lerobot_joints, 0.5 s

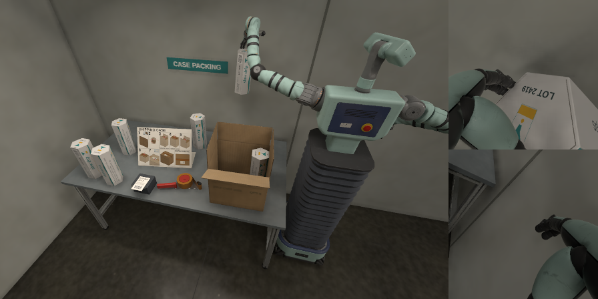R joints -5 76 -26 128 78 -46 1, 288 -278 305, -1 0 -100, 64 77 -1, 81, tips 13 -31 89, 18 110 90, 4 111 91. L joints 61 88 -6 65 105 -129 58, 405 633 754, 0 1 -100, -84 -54 0, 81, tips 13 13 101, 18 -98 98, 4 -98 100. Torso joints 451. Base. Camera -1094 425 1157, 75 18 -64, 23 -97 0
{"right_j1.pos": -5.3, "right_j2.pos": 76.4, "right_j3.pos": -25.8, "right_j4.pos": 128.4, "right_j5.pos": 78.2, "right_j6.pos": -45.7, "right_j7.pos": 0.8, "right_grip.pos": 100, "right_thumb_x.pos": 13.0, "right_thumb_y.pos": -31.2, "right_thumb_z.pos": 88.6, "right_index_x.pos": 17.7, "right_index_y.pos": 109.7, "right_index_z.pos": 89.9, "right_middle_x.pos": 3.6, "right_middle_y.pos": 110.6, "right_middle_z.pos": 90.8, "left_j1.pos": 60.7, "left_j2.pos": 88.1, "left_j3.pos": -6.1, "left_j4.pos": 64.8, "left_j5.pos": 105.4, "left_j6.pos": -128.7, "left_j7.pos": 58.5, "left_grip.pos": 100, "left_thumb_x.pos": 12.8, "left_thumb_y.pos": 13.1, "left_thumb_z.pos": 101.3, "left_index_x.pos": 18.2, "left_index_y.pos": -98.2, "left_index_z.pos": 97.8, "left_middle_x.pos": 3.8, "left_middle_y.pos": -97.9, "left_middle_z.pos": 100.4, "t1.pos": 450.7, "forward.pos": 0.0, "left.pos": 0.0, "turn_left.pos": 0.0}

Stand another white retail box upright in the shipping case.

{"right_j1.pos": -5.2, "right_j2.pos": 76.4, "right_j3.pos": -25.9, "right_j4.pos": 128.2, "right_j5.pos": 78.3, "right_j6.pos": -45.7, "right_j7.pos": 0.7, "right_grip.pos": 100, "right_thumb_x.pos": 12.9, "right_thumb_y.pos": -31.3, "right_thumb_z.pos": 88.4, "right_index_x.pos": 17.7, "right_index_y.pos": 109.8, "right_index_z.pos": 90.4, "right_middle_x.pos": 3.6, "right_middle_y.pos": 110.6, "right_middle_z.pos": 90.7, "left_j1.pos": 60.1, "left_j2.pos": 88.4, "left_j3.pos": -5.8, "left_j4.pos": 65.4, "left_j5.pos": 105.9, "left_j6.pos": -128.7, "left_j7.pos": 58.9, "left_grip.pos": 100, "left_thumb_x.pos": 12.8, "left_thumb_y.pos": -12.7, "left_thumb_z.pos": 104.9, "left_index_x.pos": 17.6, "left_index_y.pos": -83.2, "left_index_z.pos": 102.7, "left_middle_x.pos": 4.1, "left_middle_y.pos": -84.9, "left_middle_z.pos": 102.4, "t1.pos": 450.8, "forward.pos": -0.1, "left.pos": 0.1, "turn_left.pos": 0.0}
